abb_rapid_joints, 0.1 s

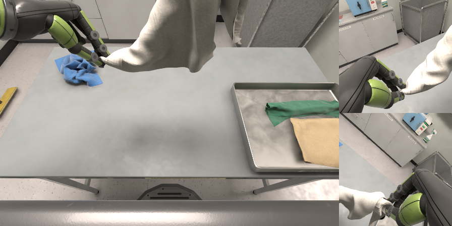R joints 144 29 -80 92 107 -103 63, 360 -79 1315, 0 0 -100, 100 9 0, 0, tips 18 32 123, 23 45 124, 5 43 123, -10 43 56, -22 42 51. L joints 118 71 -86 137 93 -64 74, 361 140 1106, -1 -45 -89, -99 13 -6, 0, tips 15 -35 126, 27 -49 125, 6 -50 127, -10 -43 56, -22 -41 51. Torso joints 372. Base. Head 0 58. Camera 89 1 1326, 53 0 -85, 0 -100 0
T_ROB_R: MoveAbsJ [143.6,28.7,-80.5,92.2,107.0,-103.5,63.0], vmax, fine, tool0;
T_ROB_R: g_MoveTo 0.0;
T_ROB_R: Set_thumb [17.7,32.0,123.2];
T_ROB_R: Set_index [22.9,45.5,124.1];
T_ROB_R: Set_middle [5.4,42.5,122.7];
T_ROB_R: Set_ring [-10.1,43.0,55.8];
T_ROB_R: Set_little [-21.9,41.8,50.7];
T_ROB_L: MoveAbsJ [118.1,71.1,-85.7,136.9,92.9,-63.9,73.6], vmax, fine, tool0;
T_ROB_L: g_MoveTo 0.0;
T_ROB_L: Set_thumb [14.8,-35.0,125.8];
T_ROB_L: Set_index [27.0,-48.8,125.2];
T_ROB_L: Set_middle [6.2,-50.2,126.8];
T_ROB_L: Set_ring [-9.7,-43.3,55.6];
T_ROB_L: Set_little [-21.9,-41.5,50.9];
Set_torso [371.7];
Set_base [0.0,0.0,0.0];
Set_head [0.0,58.0];

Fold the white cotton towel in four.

T_ROB_R: MoveAbsJ [145.1,23.7,-80.4,84.6,106.7,-105.7,60.2], vmax, fine, tool0;
T_ROB_R: Set_thumb [17.9,56.7,113.3];
T_ROB_R: Set_index [19.0,34.0,118.8];
T_ROB_R: Set_middle [4.4,33.8,117.8];
T_ROB_R: Set_ring [-10.1,42.7,55.8];
T_ROB_R: Set_little [-21.3,41.1,51.1];
T_ROB_L: MoveAbsJ [114.9,70.9,-89.0,139.7,85.8,-54.3,81.4], vmax, fine, tool0;
T_ROB_L: Set_thumb [18.8,-69.8,110.7];
T_ROB_L: Set_index [19.6,-35.4,119.3];
T_ROB_L: Set_middle [4.6,-33.4,117.3];
T_ROB_L: Set_ring [-9.8,-43.5,55.4];
T_ROB_L: Set_little [-21.5,-41.5,50.9];
Set_base [-0.1,-0.1,0.0];
